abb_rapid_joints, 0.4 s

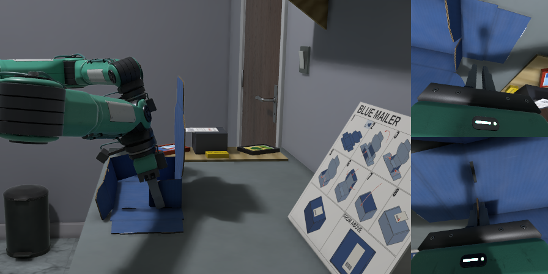R joints 91 32 -100 102 -109 74 -107, 632 -113 877, 31 0 -95, -1 100 0, 2. L joints 89 46 -85 110 73 -82 65, 619 189 965, 37 -6 -93, 1 100 -6, 13. Torso joints 576. Base. Camera 597 -1291 1255, 12 98 -19, 99 -11 2
T_ROB_R: MoveAbsJ [91.1,32.4,-100.4,101.7,-108.5,74.3,-107.2], vmax, fine, tool0;
T_ROB_R: g_MoveTo 2.0;
T_ROB_L: MoveAbsJ [89.1,45.9,-85.3,110.1,72.7,-81.7,65.1], vmax, fine, tool0;
T_ROB_L: g_MoveTo 12.8;
Set_torso [576.0];
Set_base [0.0,0.0,0.0];

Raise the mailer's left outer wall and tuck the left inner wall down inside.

T_ROB_R: MoveAbsJ [89.9,32.8,-100.6,101.0,-108.4,71.9,-108.2], vmax, fine, tool0;
T_ROB_R: g_MoveTo 0.6;
T_ROB_L: MoveAbsJ [88.9,53.7,-82.7,102.8,89.7,-84.9,49.7], vmax, fine, tool0;
Set_base [0.0,-0.1,0.0];
